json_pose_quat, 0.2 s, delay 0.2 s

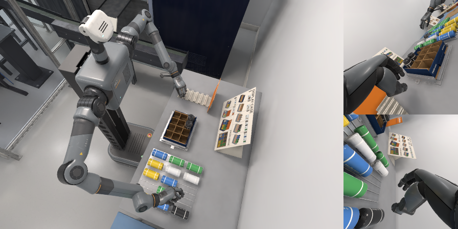R 557 -464 142, 65 -13 -75, 47 85 25, 51, tips 17 13 124, 27 80 125, 6 80 125, -13 40 67. L 414 228 129, 30 -30 -91, -65 63 -42, 20, tips 17 -29 123, 25 -65 124, 6 -65 124, -13 -40 66. Base. Camera 535 -560 1275, -11 47 -88, 97 26 2
{"right": {"position": [0.557, -0.464, 0.142], "rotation": [0.350, 0.275, 0.895, 0.033], "gripper": 0.051, "thumb": [0.017, 0.013, 0.124], "index": [0.027, 0.080, 0.125], "middle": [0.006, 0.080, 0.125], "ring": [-0.013, 0.040, 0.067]}, "left": {"position": [0.414, 0.228, 0.129], "rotation": [0.084, -0.379, 0.900, -0.200], "gripper": 0.020, "thumb": [0.017, -0.029, 0.123], "index": [0.025, -0.065, 0.124], "middle": [0.006, -0.065, 0.124], "ring": [-0.013, -0.040, 0.066]}, "base": [0.000, 0.000, 0.000]}

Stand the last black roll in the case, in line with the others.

{"right": {"position": [0.560, -0.501, 0.116], "rotation": [0.350, 0.129, 0.927, -0.015], "thumb": [0.017, 0.012, 0.124], "index": [0.027, 0.081, 0.125], "ring": [-0.013, 0.040, 0.066]}, "left": {"ring": [-0.013, -0.041, 0.066]}}
